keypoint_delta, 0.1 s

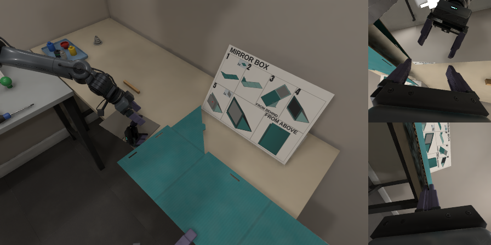R 22 735 188, 70 1 71, 1 -100 0, 2. L -190 735 664, 55 84 4, -32 16 93, 89. Base. Camera 776, 0 76 65, 100 0 0

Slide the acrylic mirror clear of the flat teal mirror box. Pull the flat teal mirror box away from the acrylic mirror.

R500491501500494500500503500 L530493524524498434494487497 B500500500
